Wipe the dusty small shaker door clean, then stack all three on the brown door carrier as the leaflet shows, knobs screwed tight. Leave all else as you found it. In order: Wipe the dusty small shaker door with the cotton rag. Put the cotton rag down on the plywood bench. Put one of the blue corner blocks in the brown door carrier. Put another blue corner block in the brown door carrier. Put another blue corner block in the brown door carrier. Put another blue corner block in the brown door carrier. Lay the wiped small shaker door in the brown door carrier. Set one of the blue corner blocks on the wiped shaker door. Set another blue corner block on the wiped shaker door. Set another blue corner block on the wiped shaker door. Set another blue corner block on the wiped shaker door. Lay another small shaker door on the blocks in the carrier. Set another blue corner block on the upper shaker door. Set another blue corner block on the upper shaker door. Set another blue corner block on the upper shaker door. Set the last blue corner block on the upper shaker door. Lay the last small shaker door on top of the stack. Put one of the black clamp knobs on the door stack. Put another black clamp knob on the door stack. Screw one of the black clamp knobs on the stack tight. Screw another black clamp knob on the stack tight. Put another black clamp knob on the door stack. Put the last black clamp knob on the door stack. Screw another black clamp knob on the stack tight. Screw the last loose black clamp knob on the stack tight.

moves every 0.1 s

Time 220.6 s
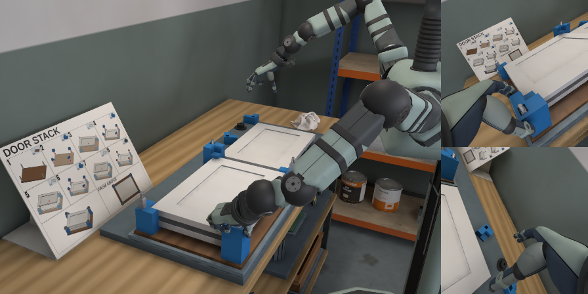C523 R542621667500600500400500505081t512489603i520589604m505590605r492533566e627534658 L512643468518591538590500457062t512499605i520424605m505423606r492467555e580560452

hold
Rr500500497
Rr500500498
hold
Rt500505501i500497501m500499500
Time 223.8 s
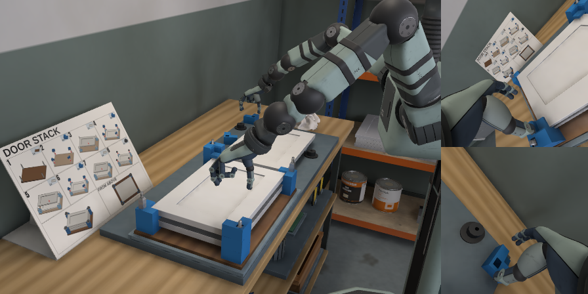C523 R536655709500600500409500542066t512500605i520579605m505579605r492534556e608566669 L512620483500600500596500472062t512499605i520424605m505423606r492467555e588526482

R502521497
R502518498
R501514499
R501507499
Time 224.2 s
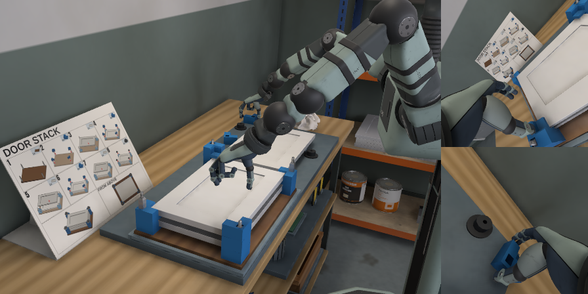C523 R536664709500600500409500542066t512500605i520579605m505579605r492534556e606571669 L512620483500600500596500472062t512499605i520424605m505423606r492467555e588526482

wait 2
R501499499t500501500i500499500m500498500
Rt500505500i500496500m500495500
Ri500496500m500495500
Rt500504500i500496500m500495500
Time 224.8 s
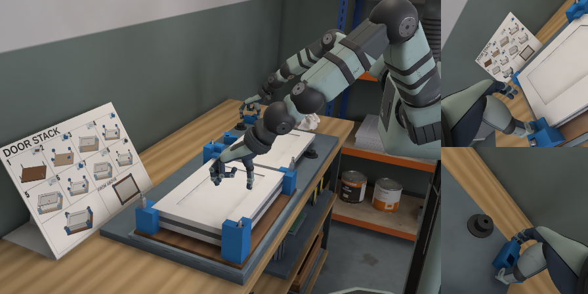C523 R536664709500600500409500542059t513504605i520576605m505575605r492534556e606571669 L512620483500600500596500472062t512499605i520424605m505423606r492467555e588526482

Rt500504500i500496500m500495500
Rt500504500i500496500m500495500
Rt500504500i500496500m500495500
Rt500504500i500495500m500498500
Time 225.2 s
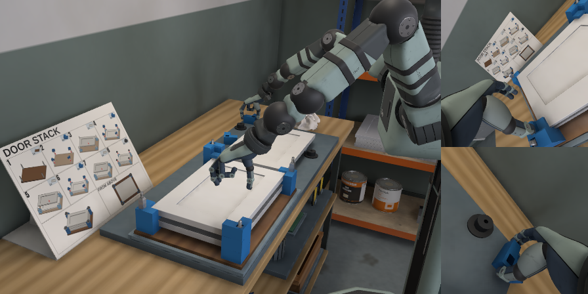C523 R536664709500600500409500542051t513507605i520571605m505570605r492534556e606571669 L512620483500600500596500471062t512499605i520424605m505423606r492467555e588526482

Rt500499500i500495500m500501500
Ri500499500
Rt500509500i500497500m500495500r500500499
Rt501519498i499493499m500491498r500500497
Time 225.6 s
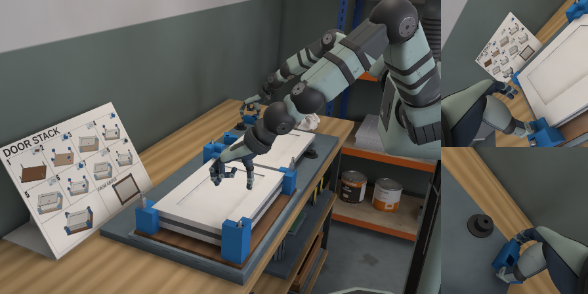C523 R536664709500600500409500542050t512507605i520569606m505570605r492534556e606571669 L512620483500600500596500472062t512499605i520424605m505423606r492467555e588526482

Rt502525496i499489499m500488498
Rm500489497
R501497499t502524495i499487498m500487497r500500498
R501488499r500500498
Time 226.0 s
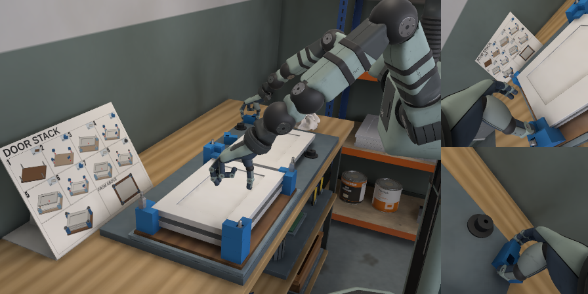C523 R536664709500600500409500542047t513510605i520569605m505569605r492534553e606571669 L512620483500600500596500471062t512499605i520424605m505423606r492467555e588526482

R501479499r500500498
R501476499
R501479499t501524496i499488499r500500498
R501486499
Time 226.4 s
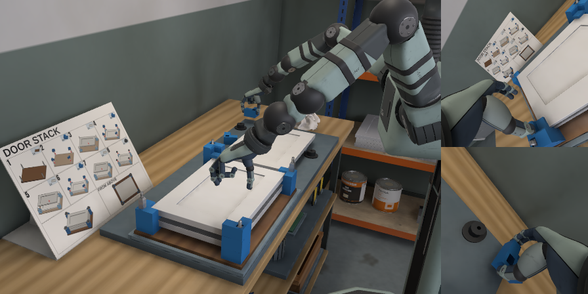C523 R536657709500600500409500542047t513509604i520568605m505568605r492534551e608565669 L512620483500600500596500472062t512499605i520424605m505423606r492467555e588526482

hold
Rr500501498
hold
R501498499
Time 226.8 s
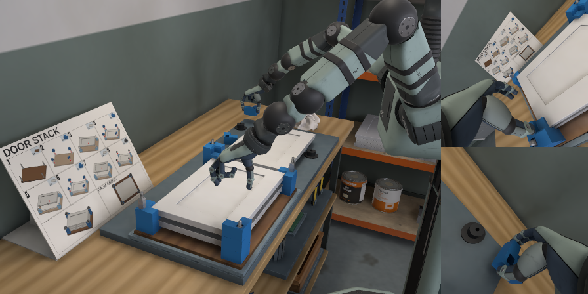C523 R536655709500600500409500542047t513509604i520568605m505568605r492535548e608564669 L512620483500600500596500471062t512499605i520424605m505423606r492467555e588526482

hold
R502498497r500501499
R503496483500496500500
R505494467500491500500e510486500
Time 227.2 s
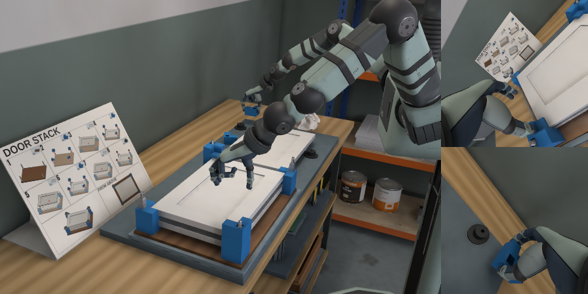C523 R536654706500600500408500540047t513509604i520568605m505568605r492536547e609562669 L512620483500600500596500471062t512499605i520424605m505423606r492467555e588526482

R506491453501486500500
R507490444500484500500
R507489439500483500500
R507489439500483500500
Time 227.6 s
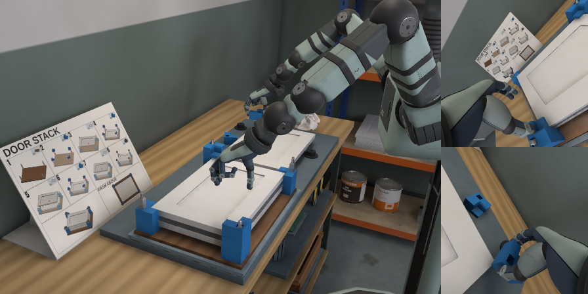C523 R540650680500600500401500515047t513509604i520568605m505568605r492536547e615553667 L512620483500600500596500472062t512499605i520424605m505423606r492467555e588526482

R507489440500483500500
R507490439500482500500
R507490440500483500500
R507490440500483500500e498487490
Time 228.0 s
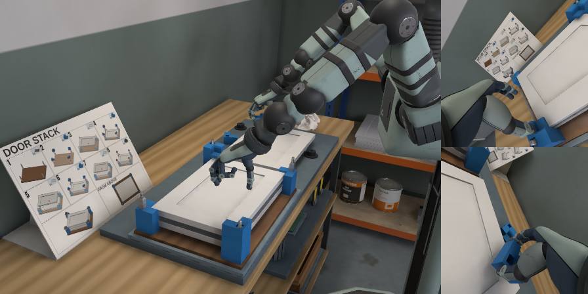C523 R544645654499600501401499490047t513509604i520568605m505568605r492536547e616545663 L512620483500600500596500472062t512499605i520424605m505423606r492467555e588526482

R507489439500483500500
R507490440500483500500
R507490441499483500500
R507489440499483500500
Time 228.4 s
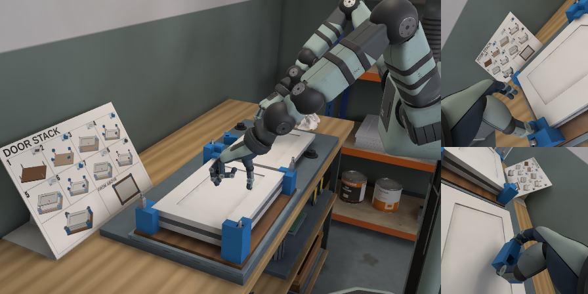C523 R547642632499600500405499468047t513509604i520568605m505568605r492536547e614539657 L512620483500600500596500472062t512499605i520424605m505423606r492467555e588526482

R507489439500483500500
R507490439500483500500
R507490440500483500500
R507490440499483500500
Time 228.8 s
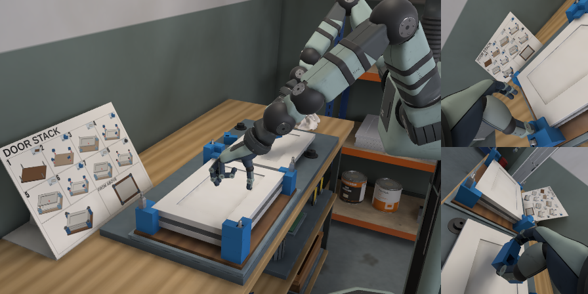C523 R551636603499600500419499442047t513509604i520568605m505568605r492536547e608534646 L512620483500600500596500472062t512499605i520424605m505423606r492467555e588526482

R508490440499483500500
R508490441500483500500
R507489439500482500500
R507489440499483500500
